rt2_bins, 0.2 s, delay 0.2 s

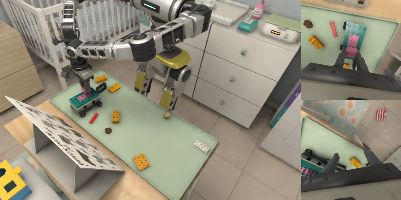R 400 -245 113, 0 0 -100, -64 -77 0, 76. L 473 -50 127, 0 0 -100, 3 -100 0, 31. Base. Camera 789 657 787, -52 -48 -71, -71 71 4

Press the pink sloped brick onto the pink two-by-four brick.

0 128 128 128 128 128 128 80 128 127 124 128 128 128 207 128 128 128
